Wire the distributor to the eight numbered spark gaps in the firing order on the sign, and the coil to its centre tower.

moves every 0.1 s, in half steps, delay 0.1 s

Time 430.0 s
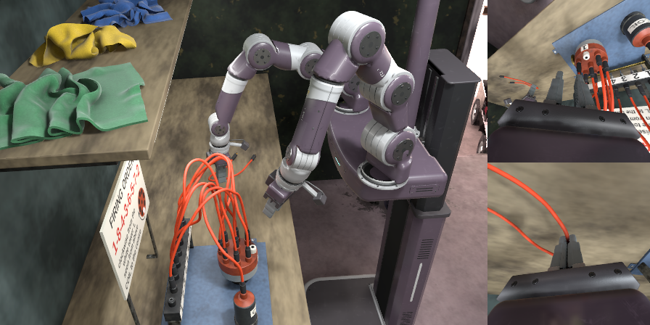C536 R462739550494600501536503407006e501624556 L504698461469592524438500422024e549582459

R517428511504466511500
R517430511505464512500
R517432511505464512500
R517432511508466511500
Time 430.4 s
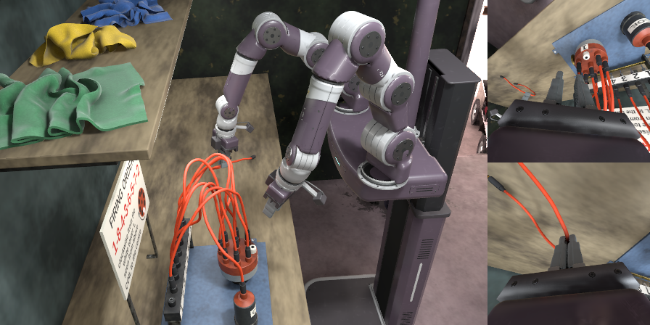C536 R465724552485599502558510419006e509609557 L504698461469592524438500422024e549582459

R516434512508466511500
R515434510508466511500
R515434510510466512500
R515432510510464512500
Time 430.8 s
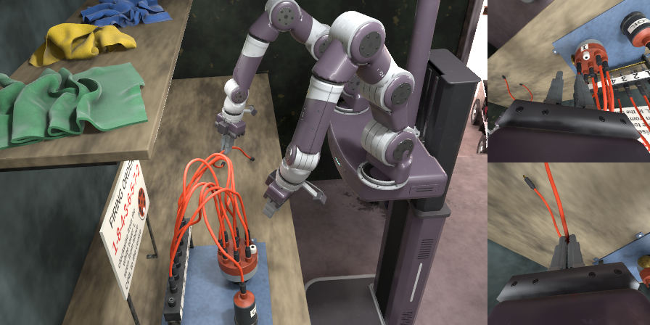C536 R468710554476597502575520437006e518597559 L504698461469592524438500422024e549582459

R518432509511466510500
R519434507511466510500
R520434505513466511500
R522432504513466511500
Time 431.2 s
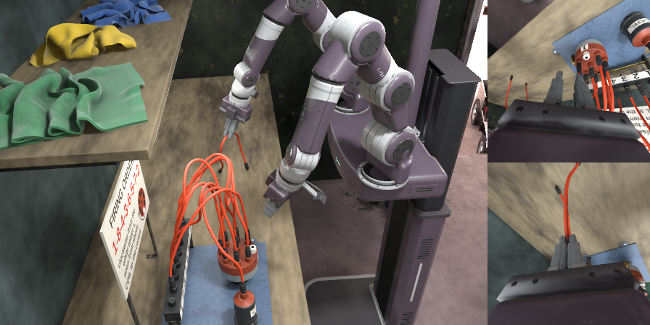C536 R472696556467595502587531460006e531586561 L504698461469592524438500422024e549582459

R525430499513466511500
R529432492512468508500
R537436478510470507500
R545446462509474504500 L503500504500500500540
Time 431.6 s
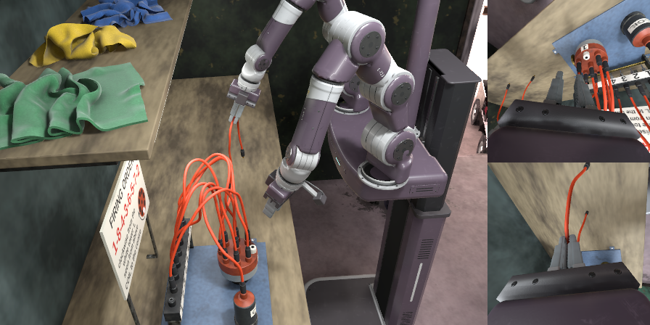C536 R477681555460592502591540486006e546579563 L504698461469592524438500422024e549582459

R548472443504482500500 L501506516504502502540
R545502435500492496500 L499516533507504504540
R530530452 L499528553512506504517
R514542476499500497500 L499538571513508504500
